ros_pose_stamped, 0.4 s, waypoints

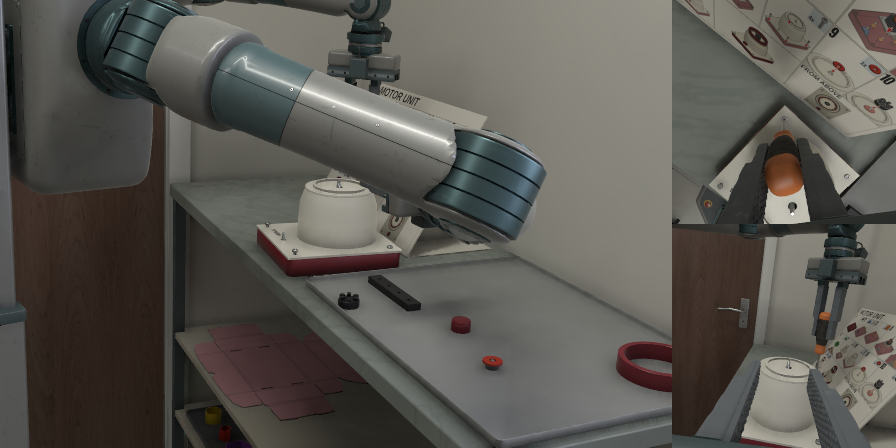R 520 -138 198, 19 98 -5, 98 -19 0, 50. L 664 112 202, 0 0 -100, 59 -81 0, 29. Base. Camera -430 -1273 554, 58 76 -28, 81 -59 5
right_pose: {position: {x: 0.5201, y: -0.1377, z: 0.1980}, orientation: {x: -0.560, y: -0.460, z: -0.532, w: 0.437}}
right_gripper: {position: 0.0504}
left_pose: {position: {x: 0.6638, y: 0.1119, z: 0.2024}, orientation: {x: 0.951, y: 0.310, z: 0.001, w: 0.001}}
left_gripper: {position: 0.0285}
base: {forward: 0.0000, left: 0.0000, turn_left: 0.000}

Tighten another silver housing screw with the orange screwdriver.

right_pose: {position: {x: 0.5198, y: -0.1376, z: 0.1980}, orientation: {x: -0.560, y: -0.460, z: -0.532, w: 0.437}}
left_pose: {position: {x: 0.6663, y: 0.1101, z: 0.2032}, orientation: {x: 0.652, y: 0.758, z: 0.001, w: 0.000}}
left_gripper: {position: 0.0186}
base: {forward: -0.0001, left: -0.0001, turn_left: 0.000}
